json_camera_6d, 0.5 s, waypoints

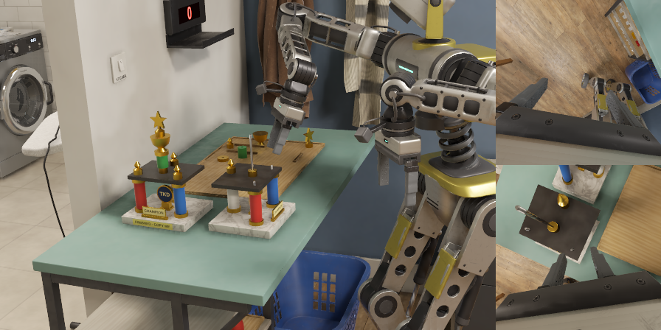R 71 -49 1931, -33 92 23, -24 -32 92, 46. L 302 49 1490, 5 94 34, -26 -31 91, 110. Base. Camera 793, -5 -94 -34
{"right": {"position": [0.071, -0.049, 1.931], "rotation": [-0.914, -0.247, -0.322, -0.238, -0.317, 0.918], "gripper": 0.046}, "left": {"position": [0.302, 0.049, 1.490], "rotation": [-0.963, 0.135, -0.232, -0.264, -0.315, 0.912], "gripper": 0.110}, "base": [0.000, 0.000, 0.000]}

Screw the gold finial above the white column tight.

{"right": {"position": [-0.008, -0.068, 1.907], "rotation": [-0.893, 0.103, -0.439, -0.449, -0.282, 0.848], "gripper": 0.026}, "left": {"position": [0.302, 0.049, 1.490], "rotation": [-0.963, 0.135, -0.232, -0.264, -0.314, 0.912], "gripper": 0.110}, "base": [0.000, 0.000, 0.000]}
